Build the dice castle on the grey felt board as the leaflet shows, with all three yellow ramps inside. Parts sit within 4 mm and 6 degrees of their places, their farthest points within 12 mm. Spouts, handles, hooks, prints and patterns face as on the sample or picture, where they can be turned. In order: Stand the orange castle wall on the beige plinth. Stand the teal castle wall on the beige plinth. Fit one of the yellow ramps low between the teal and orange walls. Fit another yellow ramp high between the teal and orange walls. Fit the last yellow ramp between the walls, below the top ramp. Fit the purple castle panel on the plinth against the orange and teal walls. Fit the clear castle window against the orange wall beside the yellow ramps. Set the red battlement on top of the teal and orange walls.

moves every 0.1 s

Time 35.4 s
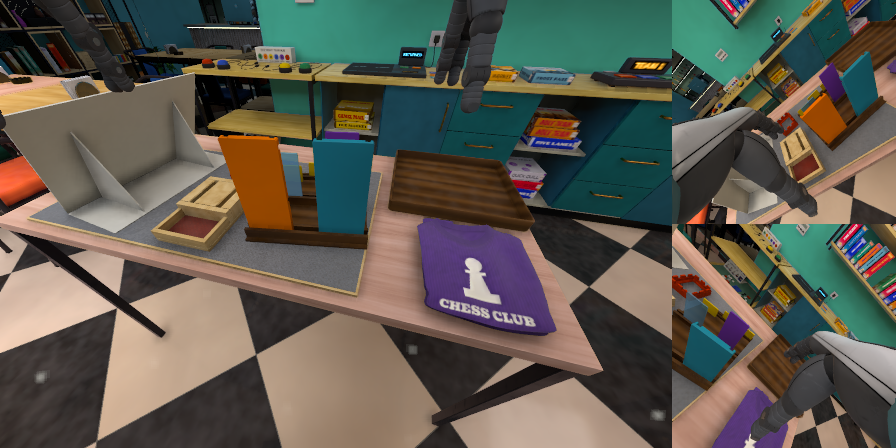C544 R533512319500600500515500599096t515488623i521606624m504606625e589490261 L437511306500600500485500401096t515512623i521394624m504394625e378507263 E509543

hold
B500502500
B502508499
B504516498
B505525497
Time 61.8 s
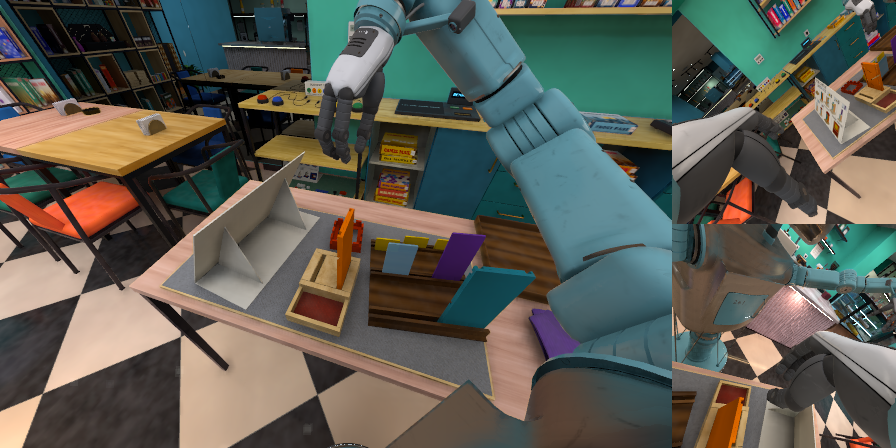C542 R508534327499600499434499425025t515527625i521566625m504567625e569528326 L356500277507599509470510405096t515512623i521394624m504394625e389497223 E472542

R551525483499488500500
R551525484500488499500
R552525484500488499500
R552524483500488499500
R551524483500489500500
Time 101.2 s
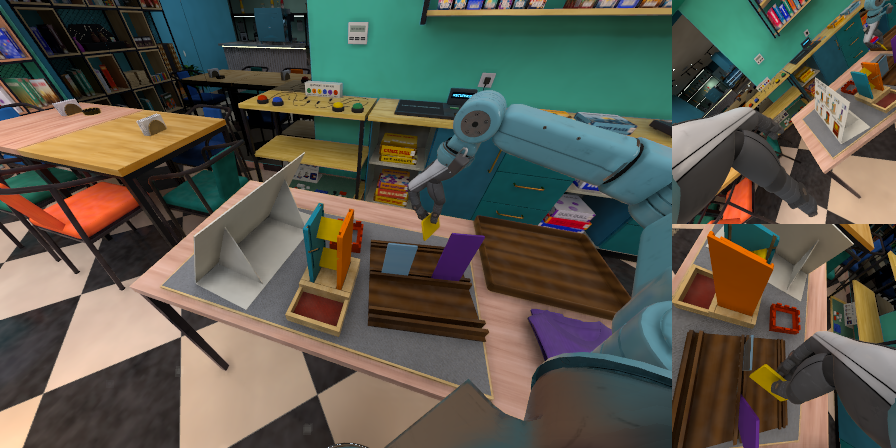C542 R552581345530591471437542565001t515539624i520554625m505555625e612538301 L356500278507599509470510405096t515512623i521394624m504394625e388499222 E472542

R468481480496481496500
R467481480497480496500
R467482479497480496500
R467483478497481496500e474493522
R467484478498481496500
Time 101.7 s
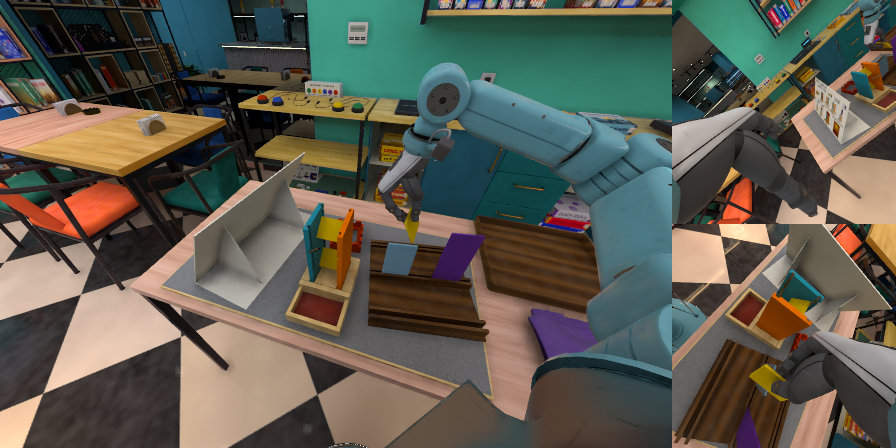C542 R536571334546587480422550538001t515539624i520554625m505555625e600537313 L356500278507599509470510405096t515512623i521394624m504394625e388498222 E472542

R467486479498481496500
R468487478498481496500
R468489478499481496500
R469490479499481496500
R470492479499481495500e465485513
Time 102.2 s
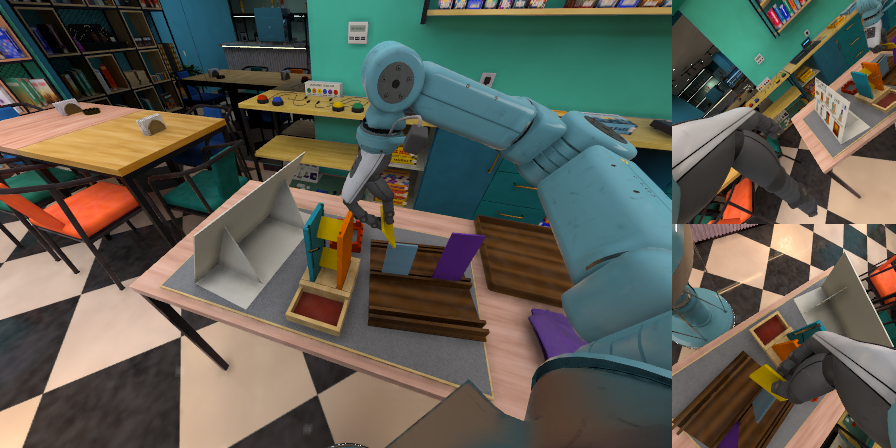C542 R520565324557582496418557508001t515539624i520554625m505555625e582533323 L356500277507599509470510405096t515512623i521394624m504394625e389498222 E472542

R471493480500481495500e465481510
R472495481500480496500e467477506
R473497481500480496500e467483505
R475498482501481496500e466485503
R476500483501481496500e468484501
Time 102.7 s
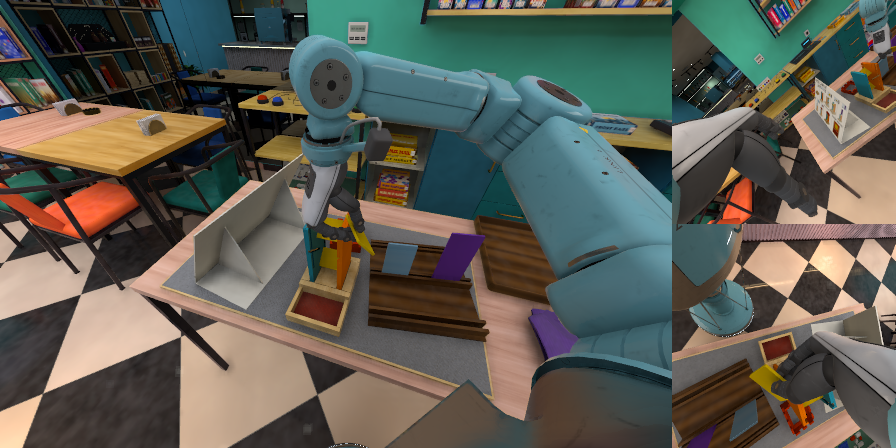C542 R506563315561577518425564481001t515539624i520554625m505555625e564524326 L356500278507599509470510405096t515512623i521394624m504394625e388498222 E472542

R477502485501481496500e469486500
R479504486501481496500
R481505487502481496500
R482507489502481497500e474493497
R484509491503480497500e478489495
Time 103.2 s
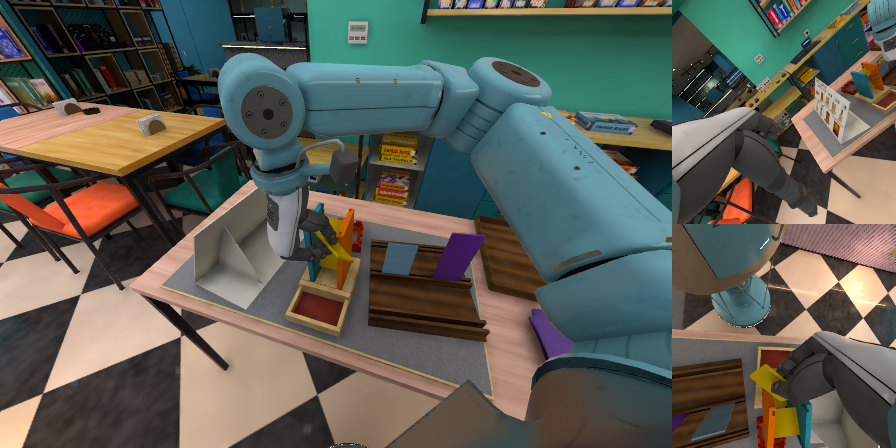C542 R495565309556572541441570459001t515539624i520554625m505555625e548519326 L356500277507599509470510405096t515512623i521394624m504394625e389498223 E472542

R486510493503480497500e480493496
R489512495503481497500
R491514497503481497500
R493515500504480497500
R494516502504480498500
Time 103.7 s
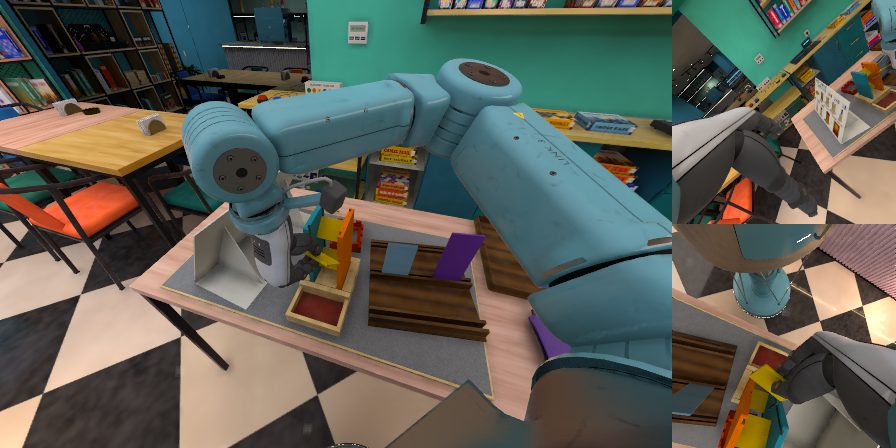C542 R490572309541565563462576447001t515539624i520554625m505555625e540519324 L356500277507599509470510405096t515512623i521394624m504394625e389498222 E472542

R496519506504481498500
R499522510504482498500
R502525516503485499500
R504525519502489500500
R505519517501494499500
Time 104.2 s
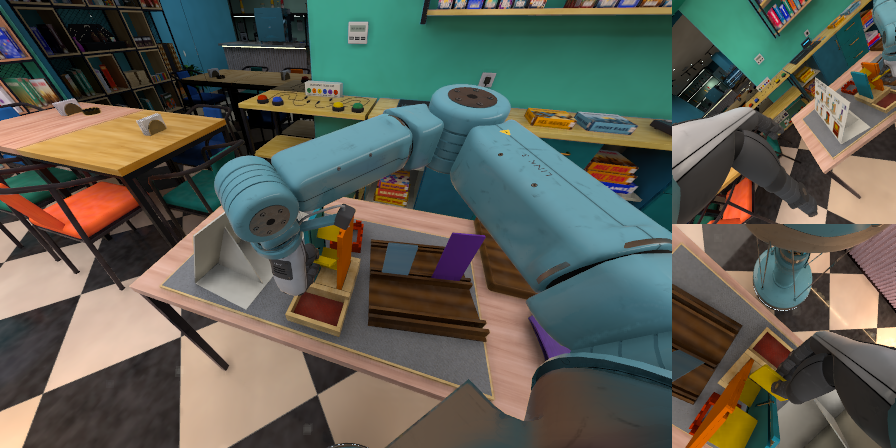C542 R489583316524561575479579443001t515539624i520554625m505555625e541525326 L356500277507599509470510405096t515512623i521394624m504394625e389498222 E472542

R504512512
R502506507
R501503503
R500501501
hold
hold
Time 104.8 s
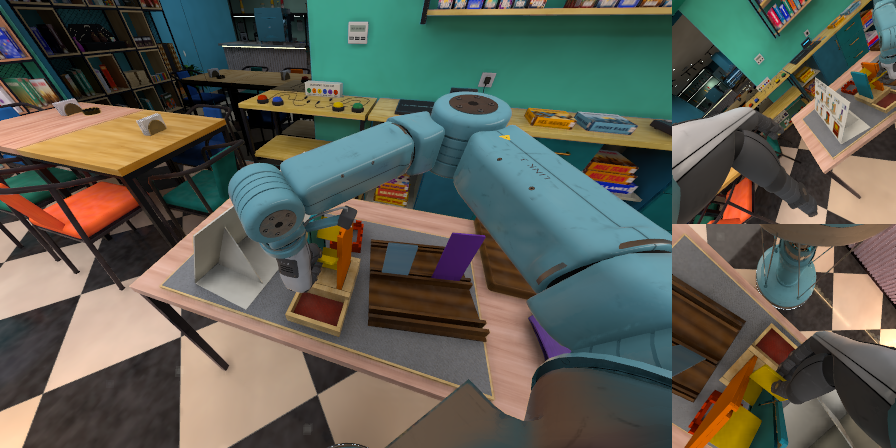C542 R490586319524561576480579443001t515539624i520554625m505555625e543528327 L356500277507599509470510405096t515512623i521394624m504394625e389498222 E472542

R500501502500500501500
R501503505
R502504506499500501500
R502504505
R501504504
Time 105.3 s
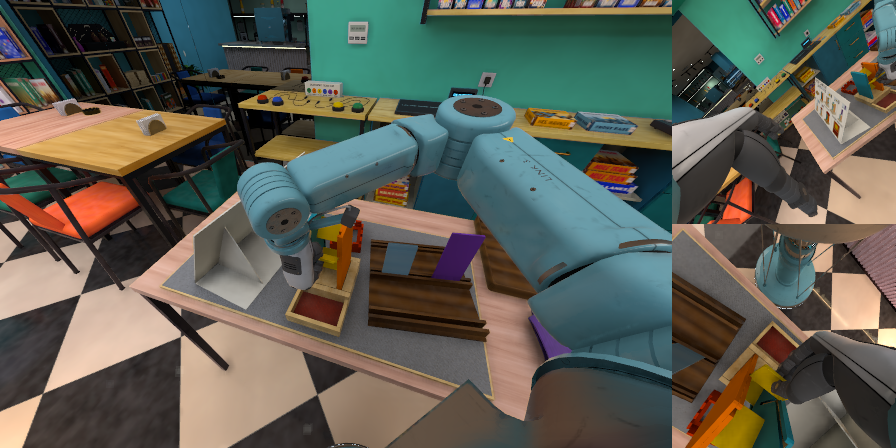C542 R491587321523562575478579442001t515539624i520554625m505555625e545529327 L356500277507599509470510405096t515512623i521394624m504394625e389498222 E472542

R501503504
R500502503
R500501501
hold
hold
R502505506500501500500
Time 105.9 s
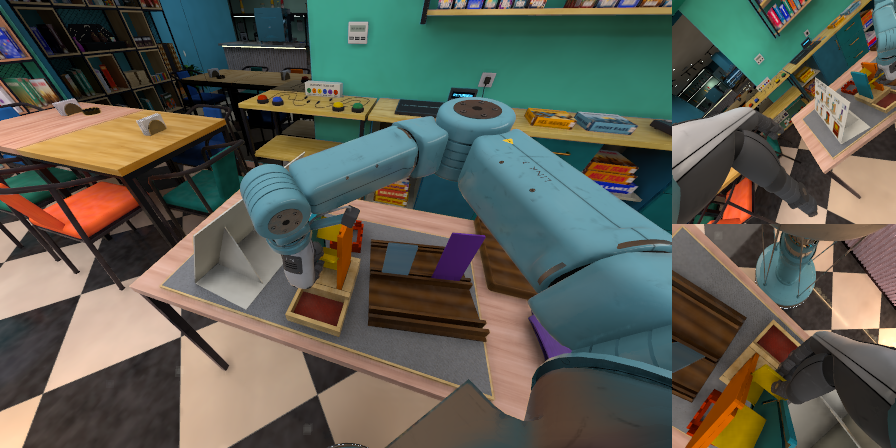C542 R491588322523562575478579442001t515539624i520554625m505555625e546529327 L356500277507599509470510405096t515512623i521394624m504394625e389498222 E472542

R504511513
R506515517e512505502
R506516518e510505501
R506515517
R505513515
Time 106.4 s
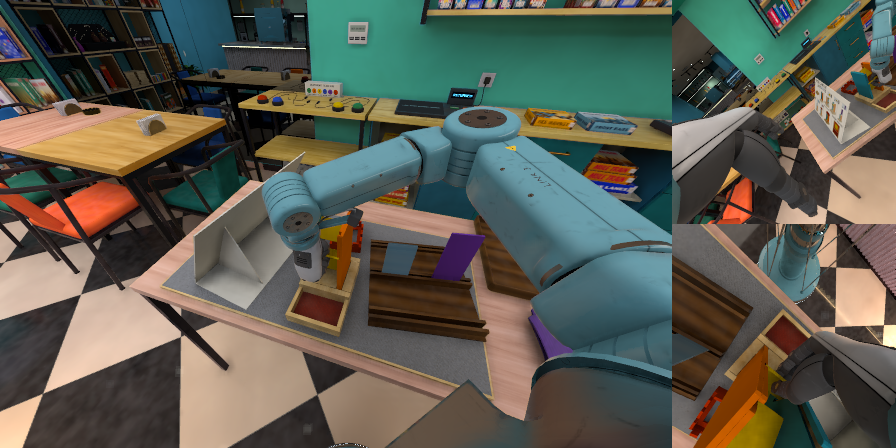C542 R494596331524562575478579442001t515539624i520554625m505555625e550532328 L356500278507599509470510405096t515512623i521394624m504394625e388498222 E472542

R503509510
R502506507t501506498i500495498m500497498
Rt500502499i500498499m500499499
R501501501t500499500i500501500m500501500
Rt500499500i500501500m500501500
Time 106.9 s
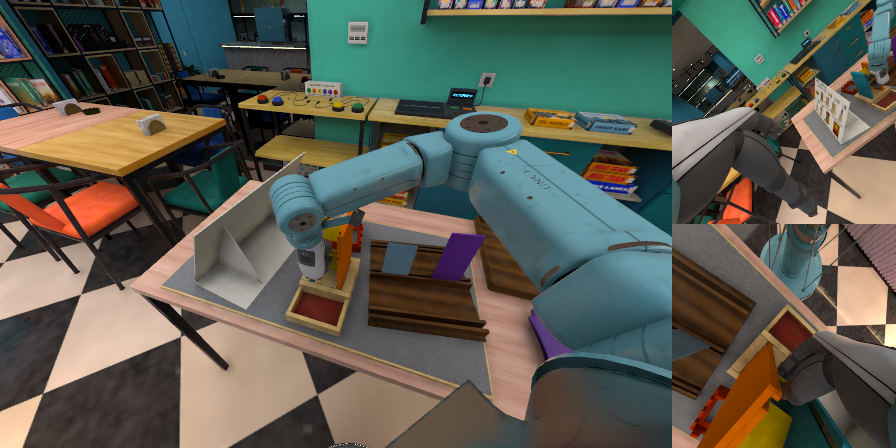C542 R495598333524562575478579442003t514537624i521555626m505556625e552534328 L356500278507599509470510405096t515512623i521394624m504394625e388498222 E472542

Rt500498500i500502500m500502500
Rt500498500i500502500m500503500
Rt500496500i500504500m500504500
Rt500497500
Ri500504500m500502500
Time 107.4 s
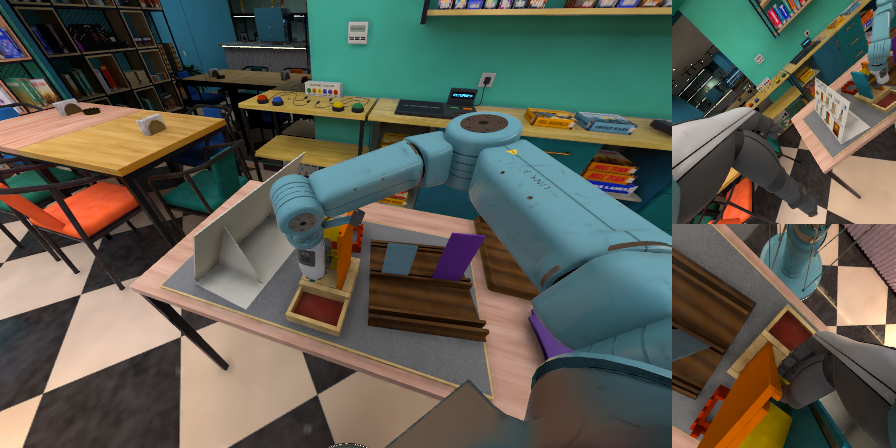C542 R495598333524562575478579442011t514534624i521559625m505560625e552534328 L356500278507599509470510405096t515512623i521394624m504394625e388498222 E472542

Rt501499500
Rm500501500
hold
hold
R497492491
R493482480t500497500i500502500m500503500
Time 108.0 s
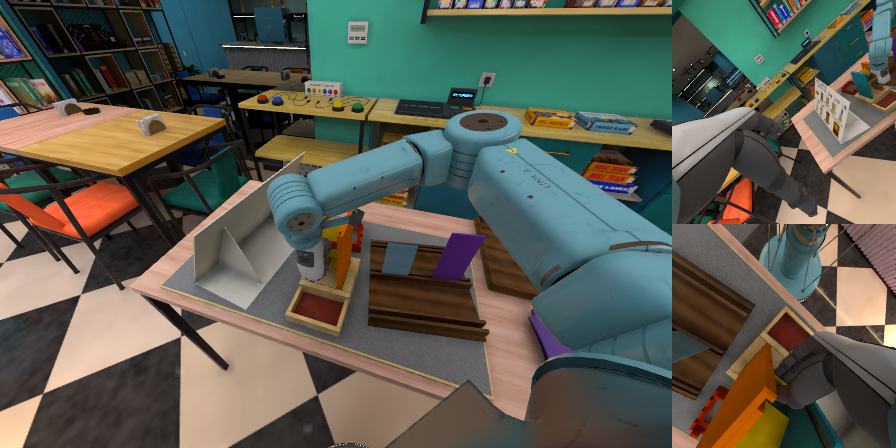C543 R494596330524562575478579442013t515533624i521561625m504561625e551534328 L356500278507599509470510405096t515512623i521394624m504394625e388498222 E472542

R490472470500500501500
R491466465498499503500
R498463470494497506500
R507463479490495509500
R518465490488493511500
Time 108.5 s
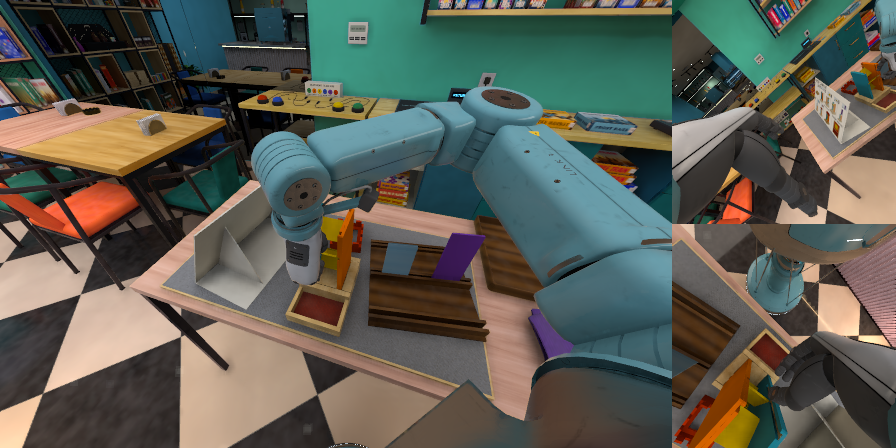C542 R493579316513571570474570434018t515530624i521563625m504564625e552526327 L356500278507599509470510405096t515512623i521394624m504394625e389498222 E472542

R529468497487493512500
R540472503486493512500e573502488
R549477508486493511500e579507479
R554483512487493510500e577513471
R556489515487494509500e570516465
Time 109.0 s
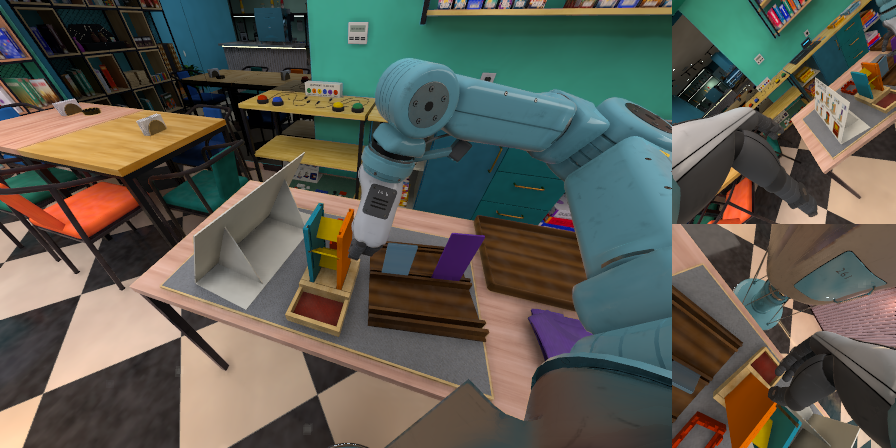C542 R515567319489585551471546416018t515530624i521563625m504564625e588528319 L356500278507599509470510405096t515512623i521394624m504394625e388498222 E472542

R557495517488494508500e560516461
R557499518489495507500e550514460
R557503518490495506500
R557506518490495505500
R556509519489495505500
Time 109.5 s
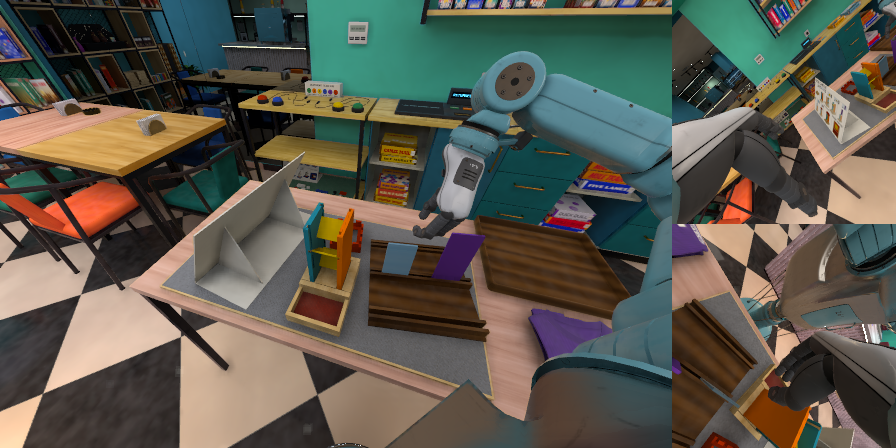C542 R544567327473591532475525406018t515530624i521563625m504564625e613535299 L356500277507599509470510405096t515512623i521394624m504394625e389498223 E472542

R555512519489495505500
R554515519488494505500
R553517518488494505500
R545518516489495505500
R536518513490496504500
